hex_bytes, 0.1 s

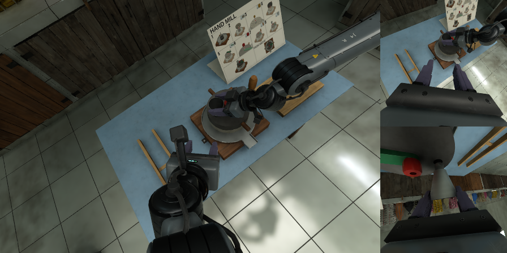R -9 610 359, -74 59 32, -40 0 -92, 57. L -48 425 134, 9 73 67, 99 1 -13, 50. Base. Camera 867, -16 90 41, 98 18 0

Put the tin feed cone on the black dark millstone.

8167F582180080080075A800800800800800800791800800800
